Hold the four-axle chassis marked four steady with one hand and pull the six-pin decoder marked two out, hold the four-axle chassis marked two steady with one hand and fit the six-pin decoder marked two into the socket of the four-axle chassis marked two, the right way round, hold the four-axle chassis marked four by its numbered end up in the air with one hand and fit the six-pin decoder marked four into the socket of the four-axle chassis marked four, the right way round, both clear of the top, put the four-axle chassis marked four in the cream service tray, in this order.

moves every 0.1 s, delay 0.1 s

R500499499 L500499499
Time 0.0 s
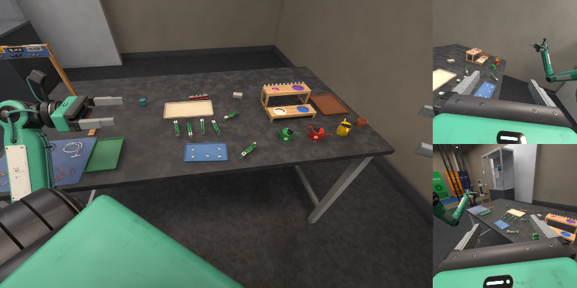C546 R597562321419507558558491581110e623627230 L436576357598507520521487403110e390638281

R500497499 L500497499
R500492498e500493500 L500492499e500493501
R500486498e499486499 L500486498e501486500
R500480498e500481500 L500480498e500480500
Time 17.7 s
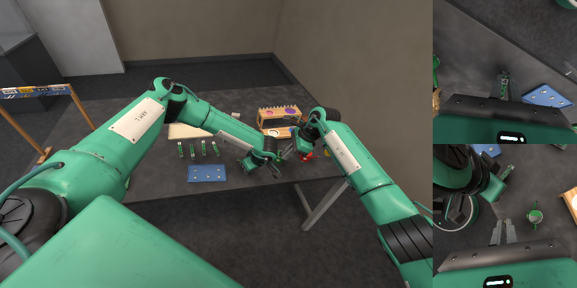C546 R566648375467594506518500598007e598603279 L535675380485595527413500451014e465573362

hold
L500499499
L500501499
L500503499
L500503499
L500503498
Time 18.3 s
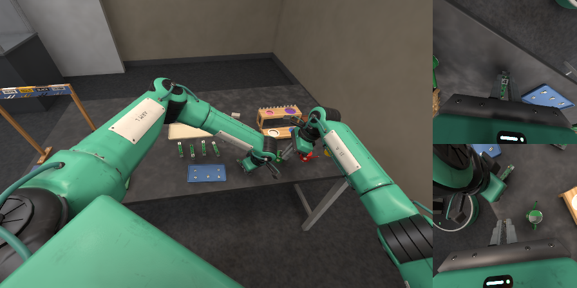C546 R566648375467594506518500598007e598603279 L535676380485595527413500451014e465574362

L500504498
L500504499
L500498498
L500498499
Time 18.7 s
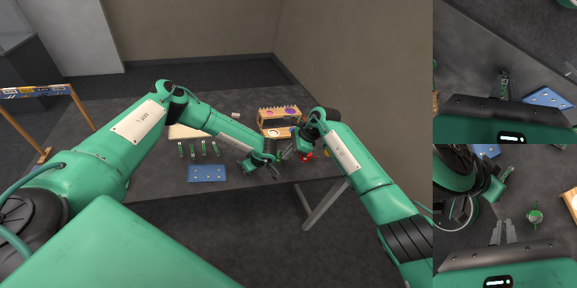C546 R566648375467594506518500598007e598603279 L535677380485595527413500451014e465575362

L500499500
hold
hold
hold
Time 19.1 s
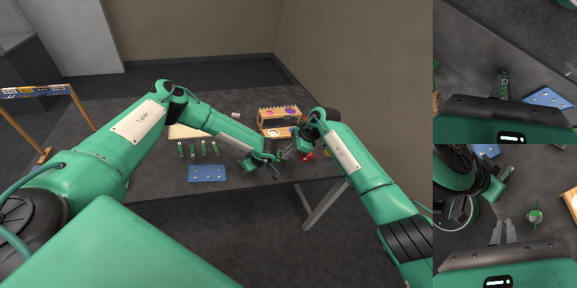C546 R566648375467594506518500598007e598603279 L535677380485595527413500451014e465575361

hold
hold
hold
hold
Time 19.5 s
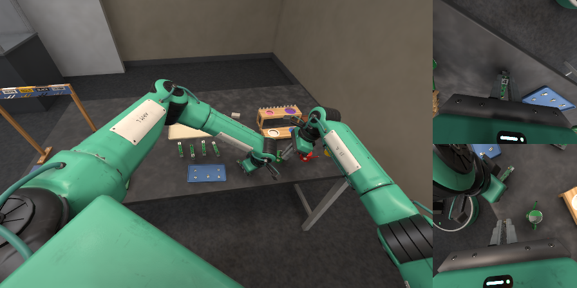C546 R566648375467594506518500598007e598603279 L535677380485595527413500451014e465575361

hold
hold
hold
hold
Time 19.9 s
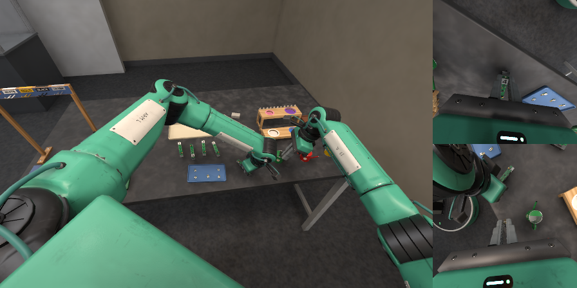C546 R566648375467594506518500598007e598603279 L535677380485595527413500451014e465575361

L500499499500500500512
hold
hold
hold
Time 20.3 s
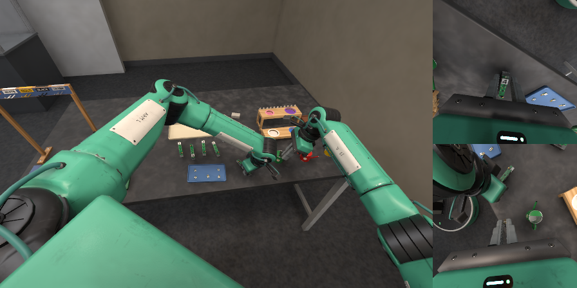C546 R566648375467594506518500598007e598603279 L535677380485595527413500451026e465575361

L499498499
L499497499
L500495499
L501490498
L499484497
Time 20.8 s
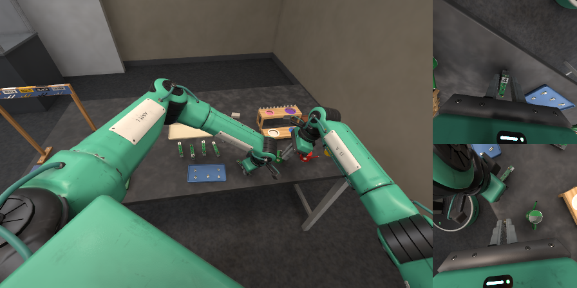C546 R566648375467594506518500598007e598603279 L535675379485595527413500451026e465573362

L495477498501498499500
L489472500502493495500
L481472500503486490500
L475474502503480486503
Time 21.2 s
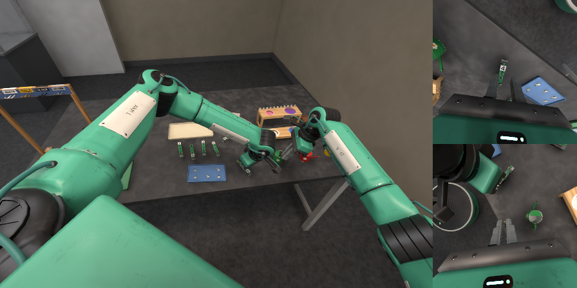C546 R566648375467594506518500598007e598603279 L530664379489595528419508442026e454567364

L473478505503475483500
L474482509503473482500
L475486512502473482500
L478489515501474481500
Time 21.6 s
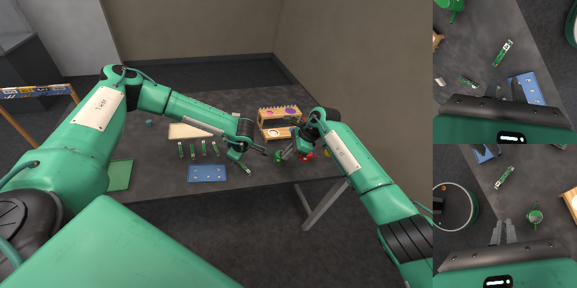C546 R566648375467594506518500598007e598603279 L519656383504595530453528417029e432565363

L481492519500474481500e463504492
L483496522499474481504
L486499527498474480500
L487502531496474480500
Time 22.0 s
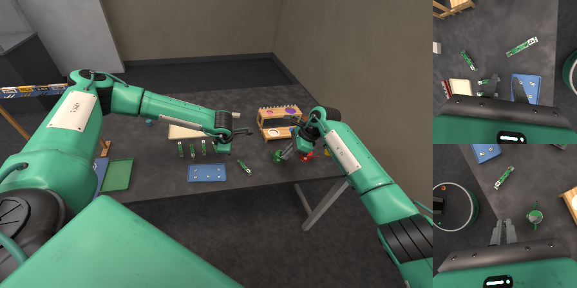C546 R566648375467594506518500598007e598603279 L511654394520592533499534406033e416568359

L490505535495474480500
L494508539495475479503
L496512542494476479500e499514497
L498515543493478481500
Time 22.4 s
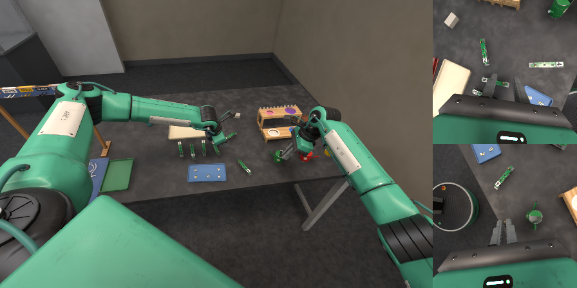C546 R567648375467594506518500598007e598603279 L508659411535587535543518412036e411574356

L502517540493481483500
L504520534495485487500
L506520525498492493500
L506516515500497497500
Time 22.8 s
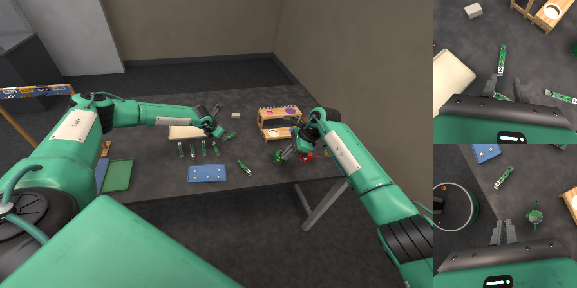C546 R567649375467594506518500598007e598603279 L509667427543582537564501423036e417582356

L504508505500499499500
hold
hold
hold
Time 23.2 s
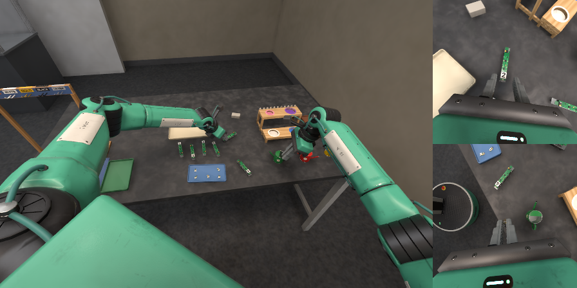C546 R567648375467594506518500598007e598603279 L510670429544582537565500424036e420584357

hold
hold
L501499498
hold
L501499498
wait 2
L502502501
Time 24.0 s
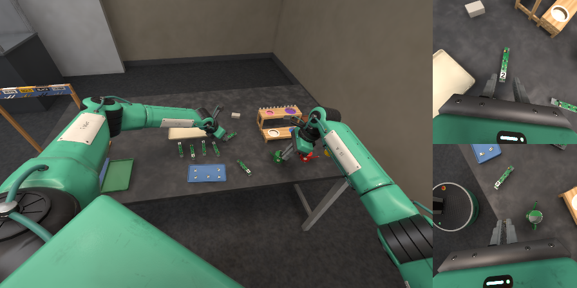C546 R566649375467594506518500598007e598603279 L510670429544582537565500424036e420584357

L503507504501500499495
L504509504
L503509502501500500490
L502507500
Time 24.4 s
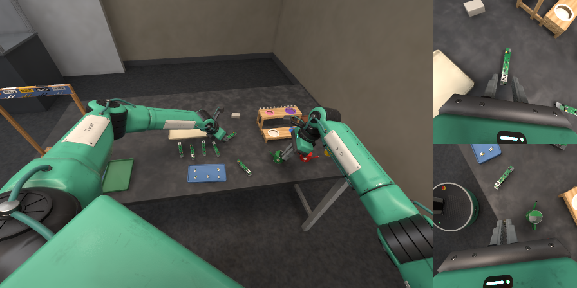C546 R566649375467594506518500598007e598603279 L511674431544581537564500423021e423587357

L500505499
L500502499
hold
hold
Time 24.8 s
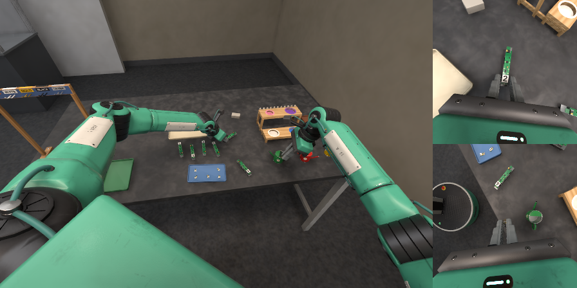C546 R566648375467594506518500598007e598603279 L511676431544581538564500424021e424588357

L501498498500500500479
hold
hold
hold
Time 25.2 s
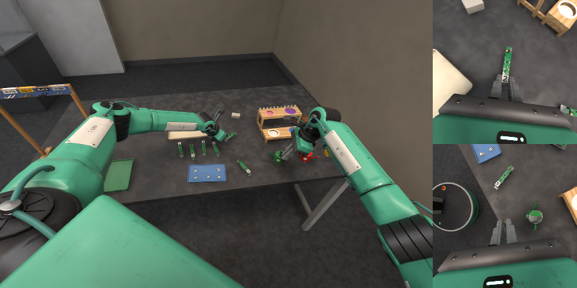C546 R566649375467594506518500598007e598603279 L511676431544581538564500424014e424588357

hold
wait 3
L499498498
hold
hold
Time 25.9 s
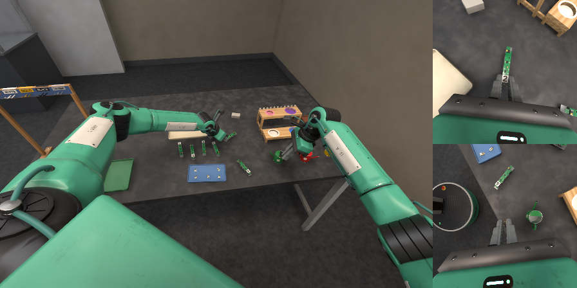C546 R566649375467594506518500598007e598603279 L511676431544581538564500424014e424588357

hold
R491498499 L500485496
R481498499 L500471492500501500500
R471504499 L500461481499507501500e483477501
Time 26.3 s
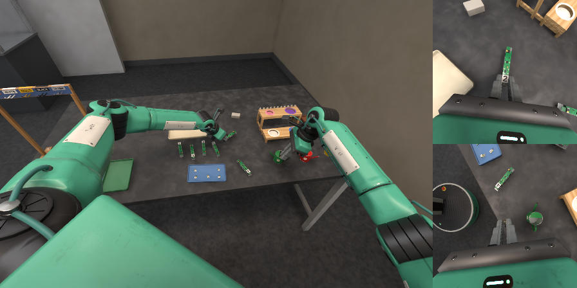C546 R562648375467594506518500598007e596604279 L511670430544581537564500423014e420584357

R466511499 L500460467499514503500
R465516500 L501466452498523504500
R467516501 L502475441497531503500
R472515501501501501500 L504485437498534501500
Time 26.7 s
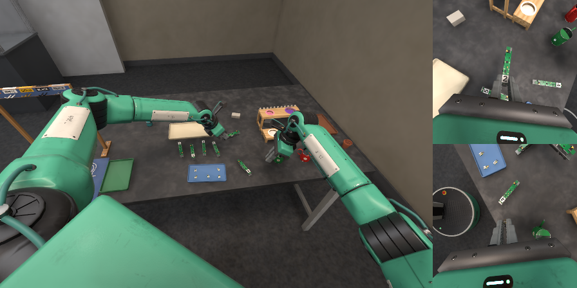C546 R548655376467594506518500598007e589606282 L511656411549584520536501407014e410575355

R478512501 L507494438498534499500
R488506500 L511503443499531497500
R497501499 L513508451499526496500
L517512462499519497500
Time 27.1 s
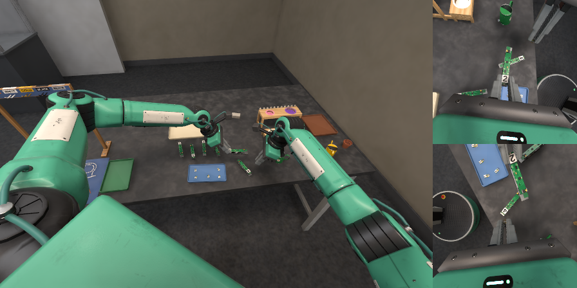C546 R542658377466594507519500598007e585608282 L515657387556583495492500400014e406578353

L518513475500511498500
L511509487
L504503495500501499500
hold
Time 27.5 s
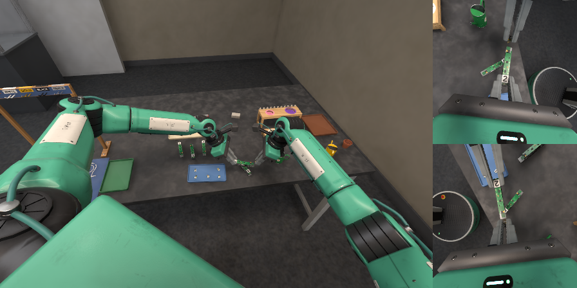C546 R541658377466594507519500598007e585608282 L520661381556582489482500402014e409582353

hold
R499501498500499501500 L500498498
R497503498
R496503499500499501500
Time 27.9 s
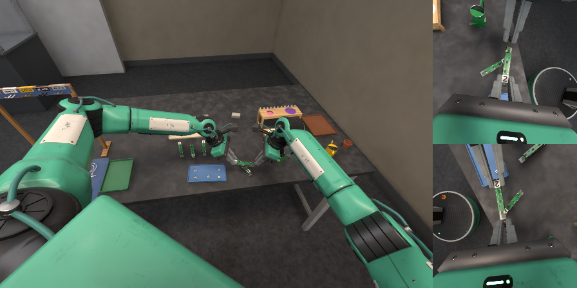C546 R541659377465594506518500598007e584608282 L520661381557582489482500402014e409582353

R496502499499499502500
R497501498
R498501498
R499500498
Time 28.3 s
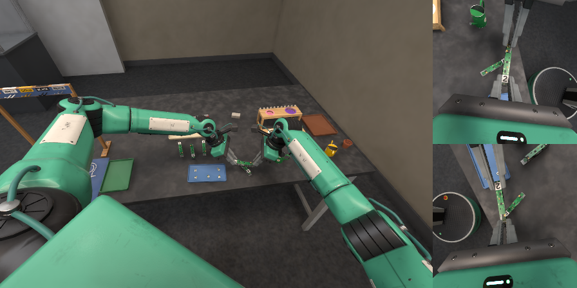C546 R539660377464593505517501599007e583608283 L520661381557582489482500402014e409582353

hold
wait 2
R499499499
R498499499500500499500
R496498499
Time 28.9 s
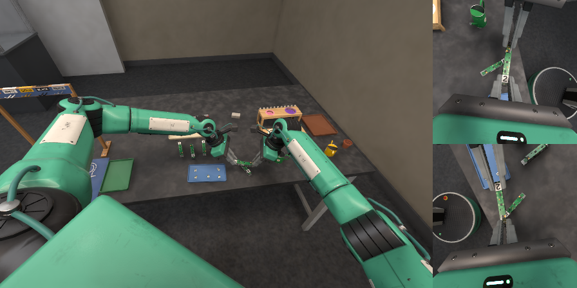C546 R538661377464593505517501599007e582608283 L520661381557582489482500402014e409582353

R496498499
R495499499
R494499499
R493498499
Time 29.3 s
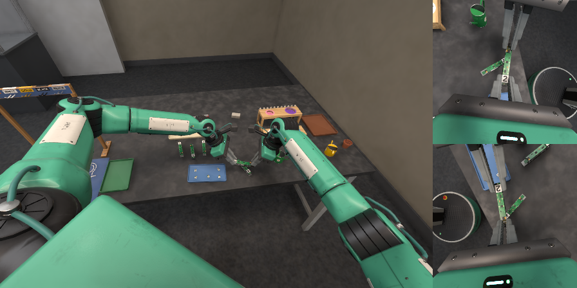C546 R537661377465594505517501599007e581607284 L519661381556582489482500402014e409582353

R493498499
R494498499
hold
R497498499501500501500
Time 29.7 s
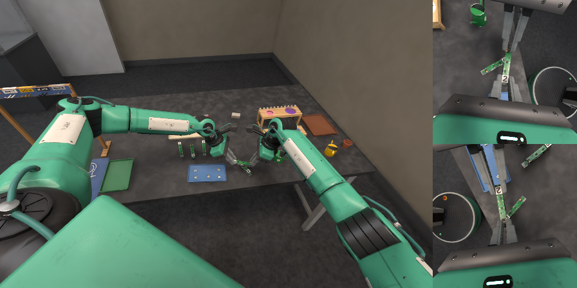C546 R536661377465594505517501598007e581607284 L519661381556582489482500402014e408581353

hold
hold
R499498498
R500498498
R502499498
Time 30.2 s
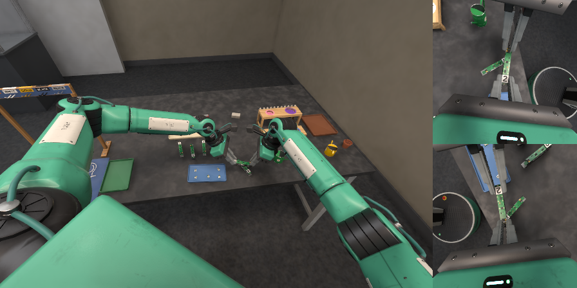C546 R537660377465594505517501598007e581607284 L519661381556582490482500402014e409582353

R502499498
hold
hold
R501499498
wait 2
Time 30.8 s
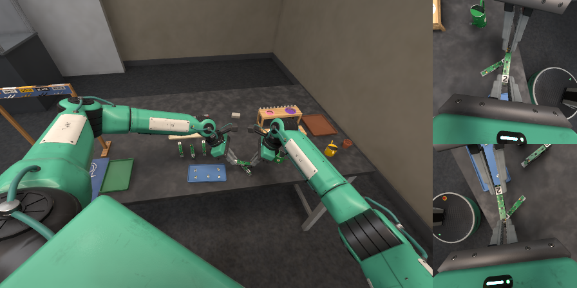C546 R537661377464593506517501599007e582608284 L520661381557582489482500402014e409582353

R501499498500500500510
R501499498500500500507
hold
hold
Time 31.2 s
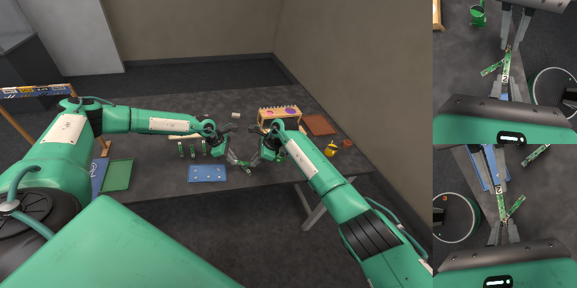C546 R537661377464593505517501599014e582608283 L520661381557582489482500402014e409582353

R501498498
R501497498
R503496498 L496498504500498501500
R506493498 L489496513500493502500e498493501
R508491497500502500500 L486494525500486503500
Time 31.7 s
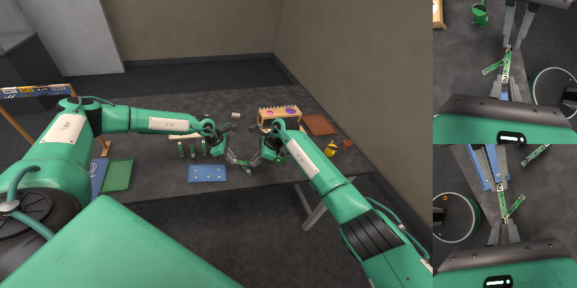C546 R539659377464593506518501598014e583607283 L516660385556583494489499401014e408580353

R509490497501506500500e506504495 L487492536500479503500
R508492497502512501505 L490493546500474503500
R504497498503518501500 L492495555501470502500
R500502499504522502506 L495499559502468501500
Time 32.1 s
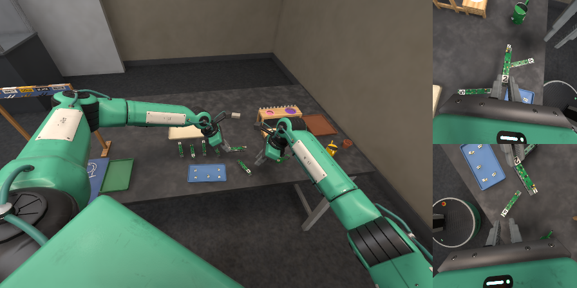C546 R541657377466593516538498592026e588612279 L512658408551585516530499405014e409577355

R496506499505526504500 L497506559502468499500
R495509499506528505506 L498514553502473497500
R494511500506527507500e494527479 L499524541503479497500
R494513500505524508504 L499529527502487498500
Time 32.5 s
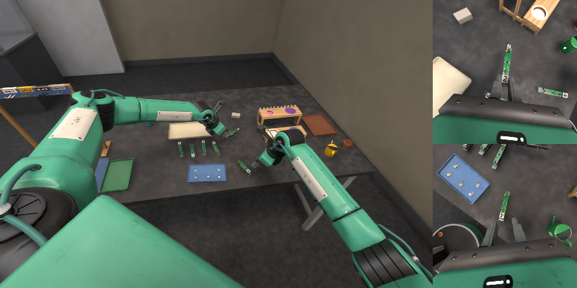C546 R539661377468588535569496572031e588622270 L511665427545583534561499420014e419581357

R494514499505522508500 L500530513502495499500
R495516499504518506500 L500523504
R496519499503512505500 L501510499501500500500
R497515499502507503500
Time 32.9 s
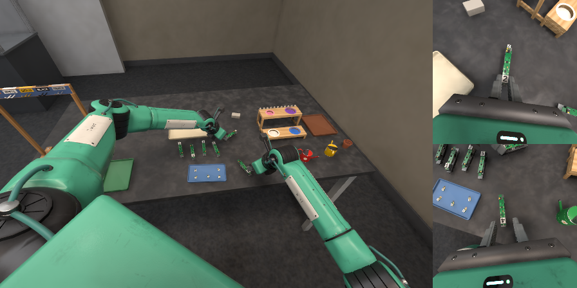C546 R537669377471582549587501550035e585631263 L511674432544582537564500423014e424586357

R499507498 L500498498500500500500
R500500498501500500500
hold
L501499498
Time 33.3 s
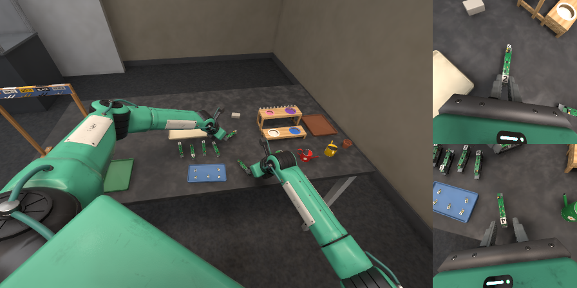C546 R537670377471582550587501549035e584632262 L511675432544582537564500423014e424586357

hold
hold
hold
L501499498
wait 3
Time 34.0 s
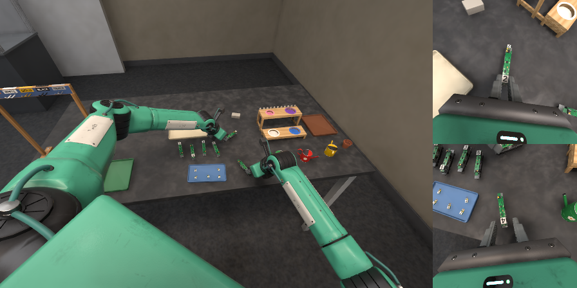C546 R537670377471582550587501549035e584632262 L512675432544582537564500423014e424587357

L500499498
L500501498
L500502498
L501503498
L500504498
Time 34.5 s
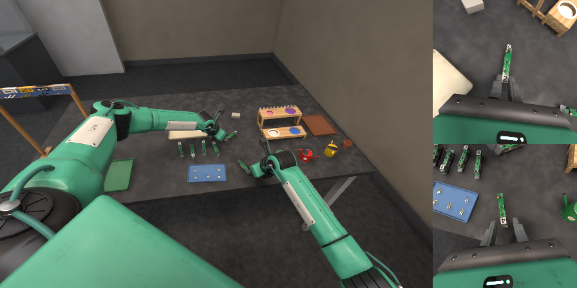C546 R537670377471582550587500549035e584632262 L512676432545581537564500423014e425588357

L500498498
hold
L500498498
hold
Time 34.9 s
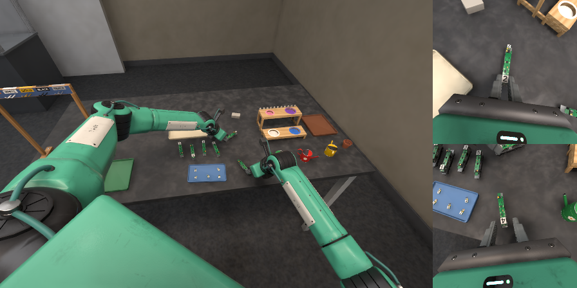C546 R537670377471582550587501549035e584632262 L512676432545582537564500423014e425587357

hold
hold
hold
hold
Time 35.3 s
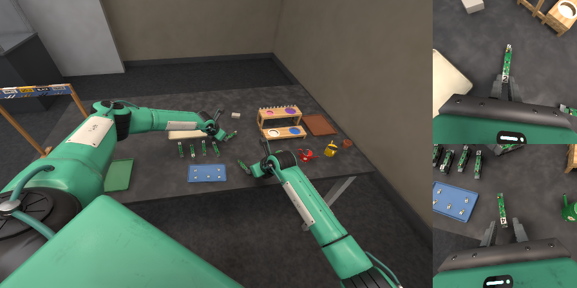C546 R537670377471582550587500549035e584632262 L511676432544582537564500423014e425587357

hold
hold
hold
hold
